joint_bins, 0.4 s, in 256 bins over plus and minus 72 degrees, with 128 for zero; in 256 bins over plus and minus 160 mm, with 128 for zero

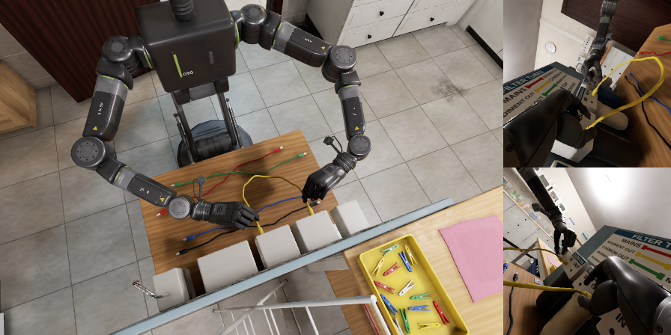R joints 78 33 -90 77 12 16 56, 631 -2 214, 48 59 -65, 21 64 74, 11, tips 15 29 124, 15 65 125, 6 43 72, -10 41 63, -21 39 57. L joints 85 47 -90 64 -19 50 68, 633 199 216, 48 -45 -76, 3 87 -50, 10, tips 15 -29 124, 16 -65 125, 6 -44 73, -10 -39 63, -21 -39 57. Torso joints 292. Base. Camera 777 -79 1048, -35 15 -93, 35 94 2

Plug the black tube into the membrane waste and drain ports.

133 143 126 158 131 100 132 55 128 128 128 128 127 128 128 128 128 128 128 128 128 128 129 129 148 127 161 126 103 136 55 128 128 128 128 128 128 128 128 129 128 127 130 127 128 129 128 128 128 128
